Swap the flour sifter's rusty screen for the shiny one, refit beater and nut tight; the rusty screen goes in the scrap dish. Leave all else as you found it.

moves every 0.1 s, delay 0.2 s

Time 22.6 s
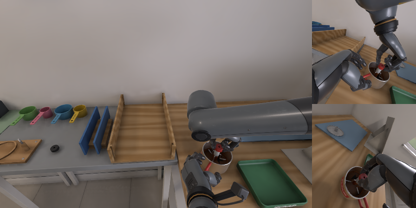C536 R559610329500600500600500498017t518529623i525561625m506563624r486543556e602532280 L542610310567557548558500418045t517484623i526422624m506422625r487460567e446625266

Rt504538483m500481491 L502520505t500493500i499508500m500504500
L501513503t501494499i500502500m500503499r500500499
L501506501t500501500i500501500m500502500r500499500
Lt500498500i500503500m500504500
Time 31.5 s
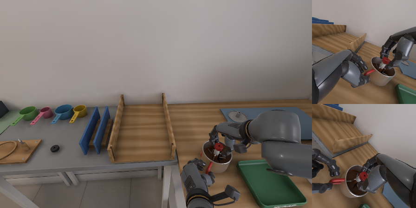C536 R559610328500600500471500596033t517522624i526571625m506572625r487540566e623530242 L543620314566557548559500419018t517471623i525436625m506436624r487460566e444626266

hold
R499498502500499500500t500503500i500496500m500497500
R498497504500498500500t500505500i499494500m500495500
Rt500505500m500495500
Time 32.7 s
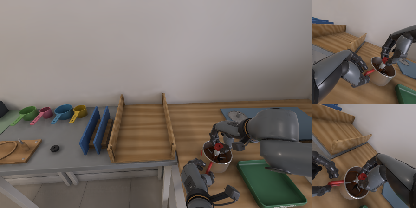C536 R558609329500600500464500593018t517530623i525563624m506565624r487541564e623530242 L543620314566557548559500419018t517471623i525436625m506436624r487460566e444626266

R500499500500482500500t503529489i499484495
R500499499500482500500t504531488i499483494m500484494r500500497
R501500499500483500500t504534485i498481493m500483493
R501500499500483499500t505536483i498480492m500481491r500501497
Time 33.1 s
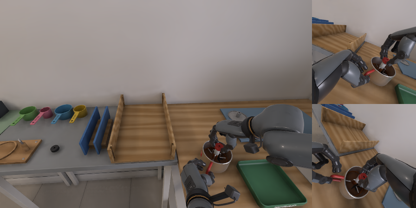C536 R559609328500600500441500581018t517530623i525563625m506565624r487541560e623529241 L543620314566557548559500419018t517471623i525436625m506436624r487460566e444626265

R501500499500484499500t505537482i498479491
R501500499499484500500r500501498e495494508
R500500499499483500500r500501498
R500500499500481499500
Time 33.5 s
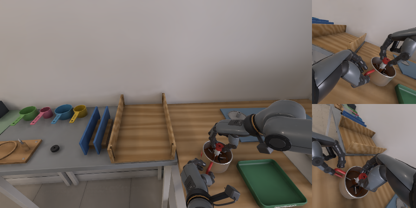C536 R559609328500600500423500564017t516530623i525563625m506565624r487542557e621526244 L543619314566557548559500419018t517471623i525436625m506436624r487460566e444625266

R500500499500480499500
R501500499499478500500
R500500499499475500500
R500500499500471500500
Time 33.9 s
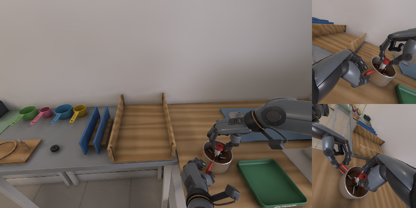C536 R559609328500600500409500541017t516530623i525563625m506565624r486542556e620527248 L543619314566557548559500419018t517471623i525436625m506436624r487460566e444626266

R500500499500468499500e492503524
R500500499500463499500
R500500499500460499500
R500500499499471500500e489504523
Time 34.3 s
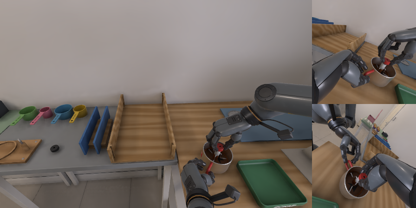C536 R559609327500600501400500494017t516530623i525563624m506564624r486542556e617529258 L543619314566557548559500419018t517471623i525436625m506436624r487460566e444626266

R500500500499484500500
R500499499500493499500
hold
hold
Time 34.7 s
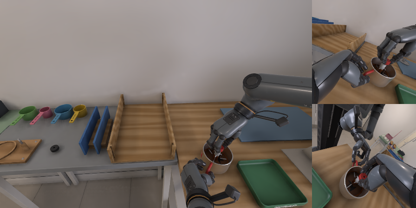C536 R560609327500600500406500465017t516530623i525563624m506564624r486542556e614530265 L543619314566557548559500419018t517471623i525436625m506436624r487460566e444626266

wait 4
R500499501
hold
R500499500t507537482r500501500
hold
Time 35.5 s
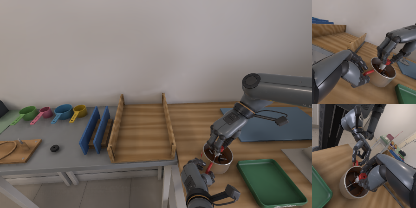C536 R560609327500600500406500465017t516530623i525563624m506564624r486542556e614530265 L543619314566557548559500419018t517471623i525436625m506436624r487460566e444626266

Rt505529488i499484494m500485493
R500499500500501500500t501510497i500494498m500495498r500499500
R500499500500502500500t499500500i500501500m500501500r500499500
R500499500500504500500t499499500i500501500
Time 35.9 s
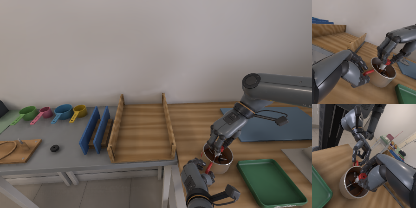C536 R560609327500600500406500466019t517529623i525563625m506565624r486543556e614530265 L543619314566557548559500419018t517471623i525436625m506436624r487460566e444626266

R500499500500509500500t500499500i500502500m500502500
R500499500500522500500t500499500i500502500m500502500
R500500500501534500500t500495500i501505500m500505500r500499502e511492473
R499500499501537500500t501493500i501507500m500506500r500499505
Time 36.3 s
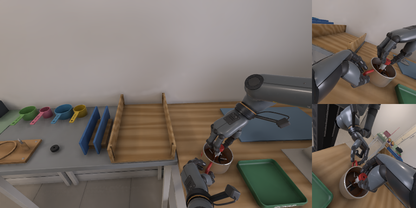C536 R560609327500600500401500489024t516527624i525567625m506568625r486542556e616530261 L543619313566557548559500419018t517471623i525436625m506436624r487460566e444626265

R499499499500534501500t501495500m500504500r500498506
R500500500500530501500t501498500i500502500m500501500r500498506
R500500501501527500500t500501500r500499505
R499500500501523500500r500500504
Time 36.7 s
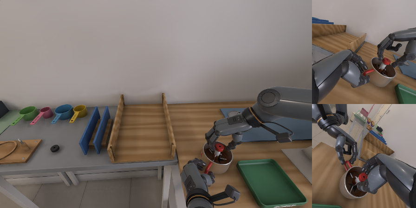C536 R560609328500600500407500538035t517521624i526572625m506572625r487540563e620527250 L543620314566557548559500419018t517471623i525436625m506436624r487460566e444626266

R499499499500520500500
R500500500500519500500e501496490
R500500500500518500500
R499500500500517500500
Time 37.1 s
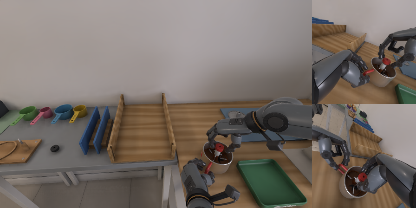C536 R559609328500600500423500564033t517522624i526571625m506572625r487540566e621526244 L543620314566557548559500419018t517471623i525436625m506436624r487460566e444626266

R499500500500517500500e505507492
R500500500501517501500
R500501500501518501500
R499500501501517500500
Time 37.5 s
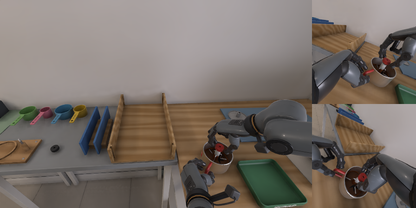C536 R559609328500600500442500581033t517522624i526571625m506572625r487540566e622528241 L543620314566557548559500419018t517471623i525436625m506436624r487460566e444626266

R499500501500515500500
R500500500500512500500
R500500500500509500500
R500499500500505500500
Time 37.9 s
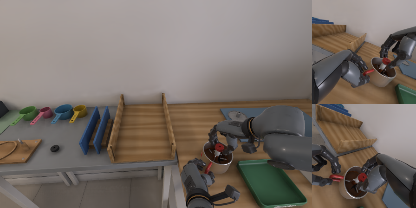C536 R559609328500600500459500591033t517522624i526571625m506572625r487540566e623530240 L543620314566557548559500419018t517471623i525436625m506436624r487460566e444626266

R499500500500502500500
R500500500
R500500500
Rt500503500i500497500m500497500
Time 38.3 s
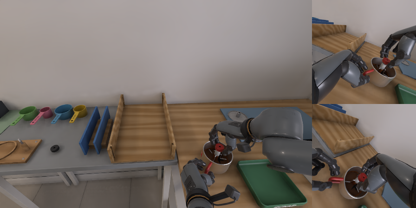C536 R559609328500600500463500593033t517522624i526571625m506572625r487540566e623530241 L543620314566557548559500419018t517471623i525436625m506436624r487460566e444626266

R499501500500499500500t500505500i499495500m500495500
Ri499495500m500495500
R499501500500499500500t500504500i499494500m500495500
Rt500504500i499494500m500495500
Rt500499500i499494500m500495500
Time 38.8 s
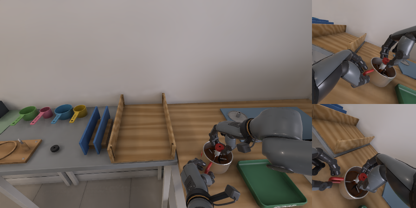C536 R559609328500600500462500593024t517526624i525567625m506567625r487540566e623530241 L543620314566557548559500419018t517471623i525436625m506436624r487460566e444626266

Rt500501500i500499500m500499500
Rt502516495i499493497m500493496r500500499
R500500499500499500500t504532488i499486494m500487493r500500497
R500500499500494500500t505541481i498481492m500482491
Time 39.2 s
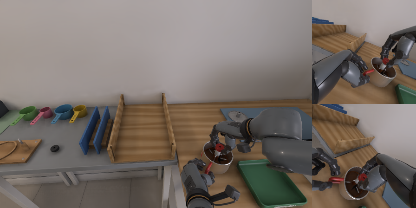C536 R559609328500600500462500592019t517528623i525562625m506564624r487540566e623530241 L543620314566557548559500419018t517471623i525436625m506436624r487460566e444626266

R500499500500488500500t505539482r500500497
R500499500500485500500i498481492m500481491r500500497
R501500500500484500500
R501500500500483500500r500500497
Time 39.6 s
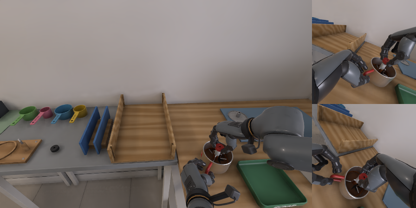C536 R559609328500600500446500584017t517530623i525562624m506564624r487540562e623529241 L543620314566557548559500419018t517471623i525436625m506436624r487460566e444626266

R501499500500483499500
R501499500500484499500r500501497e496493506
R501500500500484500500
R501500499500483500500
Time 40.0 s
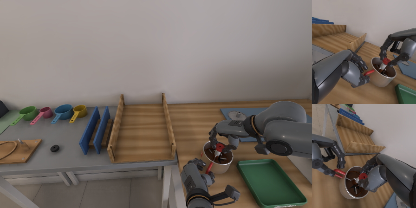C536 R559609328500600500427500568017t517530623i525562624m506564624r487541559e622527242 L543620314566557548559500419018t517471623i525436625m506436624r487460566e444626266

R501500499500483499500r500501499
R501500500499481499500
R501500500499479500500
R501500500500476500500r500501499
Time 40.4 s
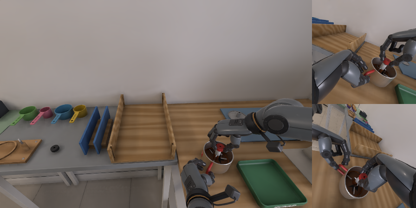C536 R559609328501600500413500549017t517530623i525562624m506564624r487542557e621527246 L543619314566557548559500419018t517471623i525436625m506436624r487460566e444626266

R501500500500473499500e494501519
R501500500499469500500
R500499500499468500500
R500500500500476500500
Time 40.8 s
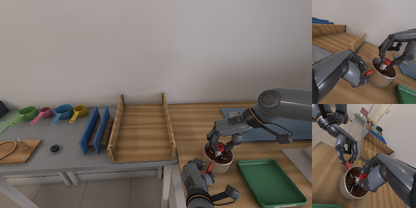C536 R560609327500600500400500505017t517530623i525562624m506564624r486543556e619528254 L543619314566557548559500419018t517471623i525436625m506436624r487460566e444626266

R500500499500486500500
R500499499500493499500
hold
hold
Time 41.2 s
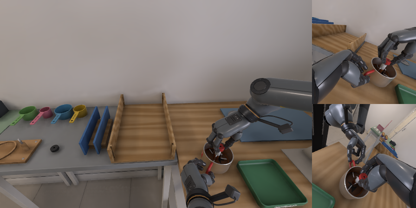C536 R560609327500600500401500486017t516530623i525562624m506564624r486543556e617530260 L543619314566557548559500419018t517471623i525436625m506436624r487460566e444626266

R501500500
Re499496500
Re499494501 L500501500e499496499
Re499494502 Le498493498
R500501500e500493503 Le497490498
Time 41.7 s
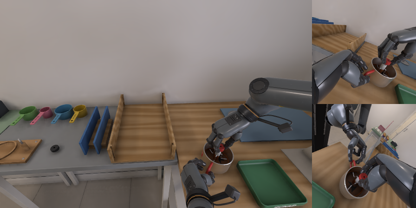C536 R560610327500600500401500485017t516530623i525562624m506564624r486543556e616529260 L543620314566557548559500419018t517471623i525436625m506436624r487460566e444626265

Re499491504 Le496488498
Re499489505 Le496485497
Re499488505 Le495483497
Re499488506 Le495482497
